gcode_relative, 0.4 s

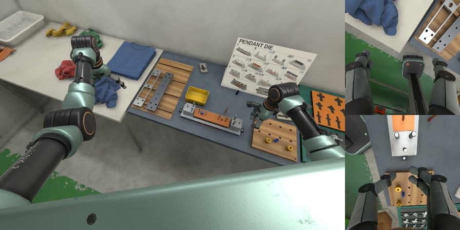R 412 -460 135, 1 -1 -100, 88 -48 2, 26, tips 0 -22 146, 12 21 147, -12 21 147. L 657 237 218, 0 0 -100, 0 -100 0, 126, tips 0 75 145, 12 -74 147, -12 -74 147. Base. Camera 121 -11 807, 50 -7 -87, -14 -99 0

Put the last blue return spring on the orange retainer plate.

T1 G91 G1 X-52.0 Y-90.0 Z-8.9 A0.5 B0.2 C-0.2 S26.6
T2 G91 G1 X-0.1 Y-0.4 Z0.2
